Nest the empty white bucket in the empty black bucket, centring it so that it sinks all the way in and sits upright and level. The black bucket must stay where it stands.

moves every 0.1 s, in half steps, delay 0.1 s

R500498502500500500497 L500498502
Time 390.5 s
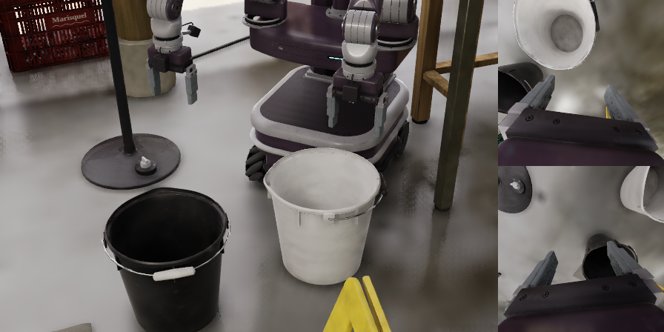C534 R444698633500600500588500453094e474607686 L548695582501600501588500453094e567603639

R512506500500500498500 L511498506
R532516498501500492493 L529498515
R556530496501500486500 L551498525
R576544494503502481491 L572498536
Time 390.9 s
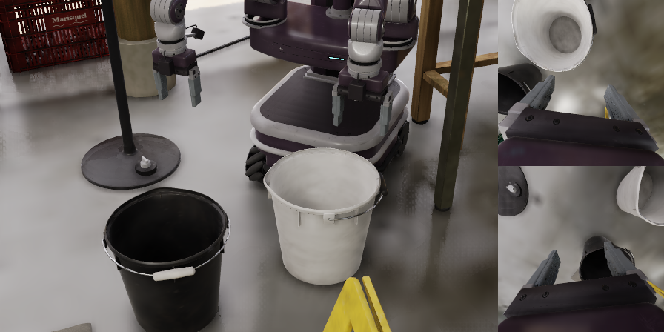C534 R451702632506600501588495453084e475608684 L554695585501600501588500453094e571601641

R590552492502502477500 L585498544
R596552491503502473489 L592500546
R596554493503502469500 L592498546
R596556493502502465496 L592498546
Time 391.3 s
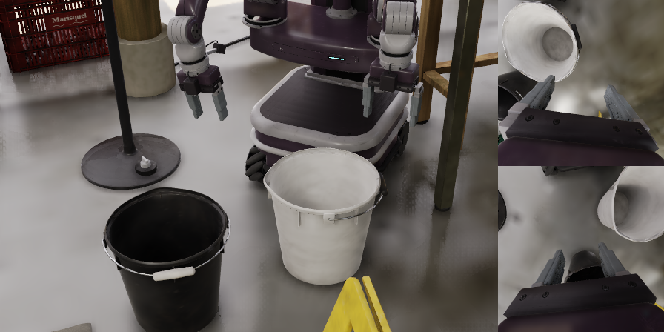C534 R469712631522598503586482452064e477612680 L570695593500600500588500453094e578596647

R592558492503502469500 L589498545
R588560492502502479500 L587500541
R581564496500500488500 L571498534
R571566497 L549498526
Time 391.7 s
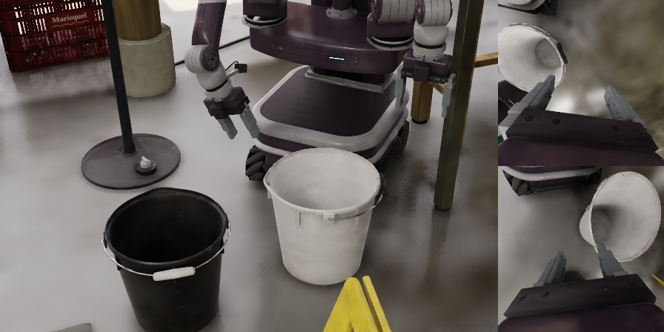C534 R489726629540592506581468450060e480622672 L589695603499600501588501453094e586592654

R553558499 L529498515
R535546500
R518526501 L503498504500500498500
R508510501
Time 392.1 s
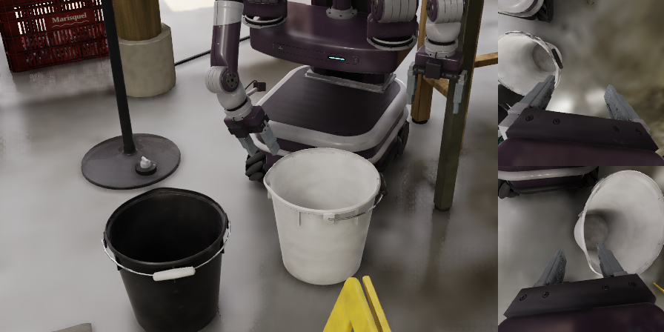C534 R500738629541591505580467450060e485630667 L594695605500600501588500453094e589591657

hold
hold
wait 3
R498496502 L498496500
hold
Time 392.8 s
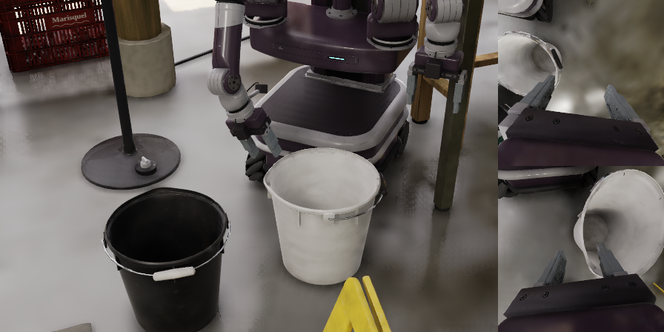C534 R500738629541591505580467451060e485630667 L594695605501600501588500453094e589591657

L500496502
hold
hold
R508518501
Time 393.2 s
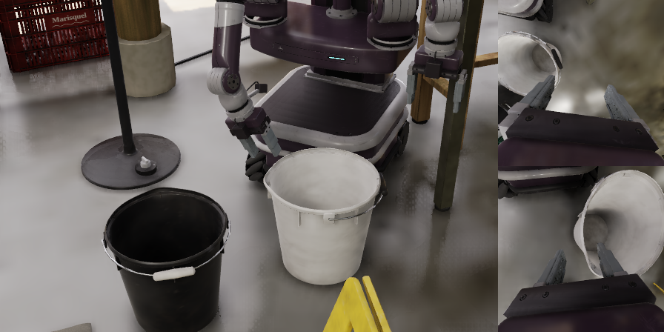C534 R500738629541591505580467451060e485630667 L594695605501600501588500453094e589591657

R519538503
R527556503
R529564505
R527558505
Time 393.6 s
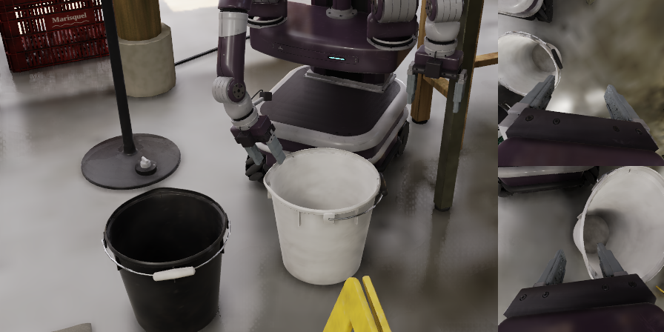C534 R504748630541591505580467451060e488639663 L594695605501600501588500453094e588591657

R521542502
R511520502
R502504502
hold
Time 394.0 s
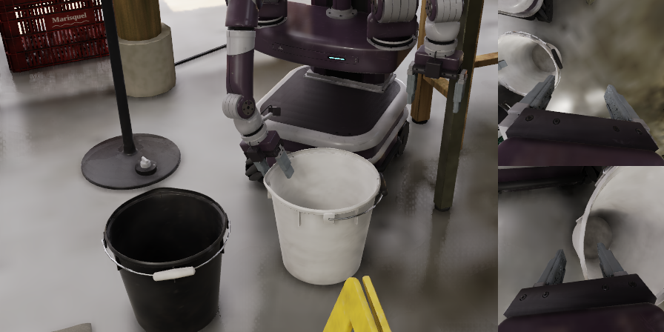C534 R508756630541591505580467451060e489643662 L594695605501600501588500453094e588591657

R500498500500500500460
R500498500500500500460
R500498502500500500460
R500498502500500500470
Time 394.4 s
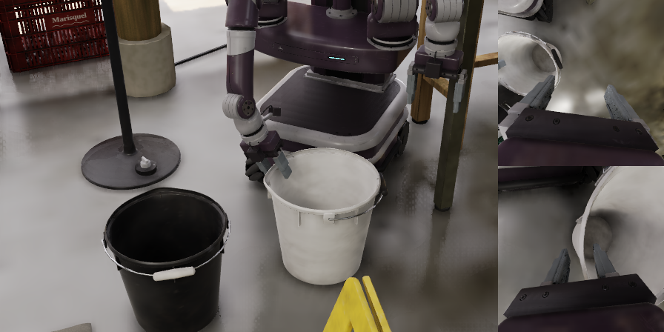C534 R508756630541591505580467450021e489643662 L594695605501600501588500453094e589591657

hold
hold
hold
R498498500
